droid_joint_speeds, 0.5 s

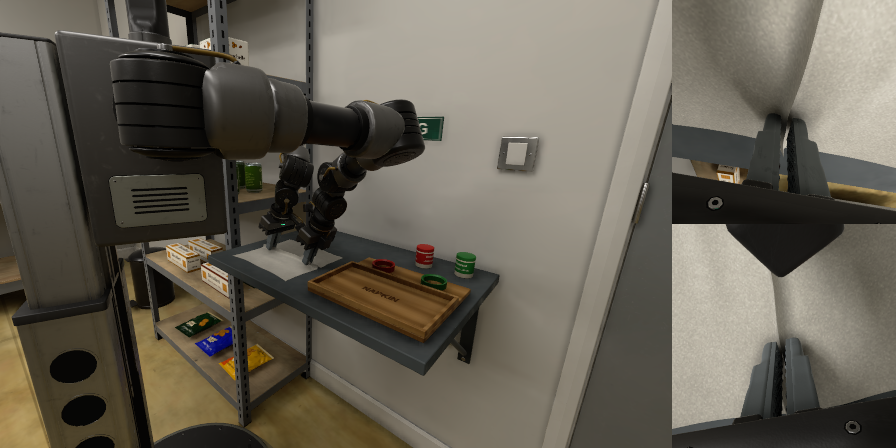R joints 89 -8 -117 92 -39 2 78, 392 139 16, -15 39 -91, 93 37 1, 6. L joints 96 20 -134 130 -72 -7 -53, 325 304 16, -15 38 -91, -93 -37 0, 8. Torso joints 717. Base. Camera 71 -685 377, 43 86 -27, 90 -44 3

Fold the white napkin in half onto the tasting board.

[0.09, 0.02, 0.09, 0.09, -0.07, 0.02, 0.09, 1.00, 0.13, 0.03, 0.05, 0.12, -0.03, 0.09, 0.06, 0.97, 0.001, 0.000, 0.000, 0.000]
